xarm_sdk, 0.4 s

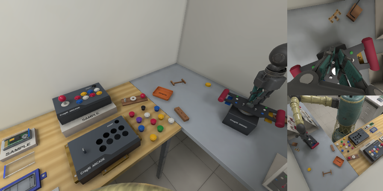R 759 -339 152, 6 -10 -99, -87 -49 0, 13. Base. Camera 130 28 576, 71 26 -65, 34 -94 0
arm.set_servo_cartesian([759.0, -338.6, 152.1, -179.9, -6.9, -60.4])
arm.set_gripper_position(98)
base.move(0.0, 0.0, 0.0)

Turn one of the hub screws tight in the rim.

arm.set_servo_cartesian([766.7, -328.0, 151.4, -179.8, -7.5, -15.3])
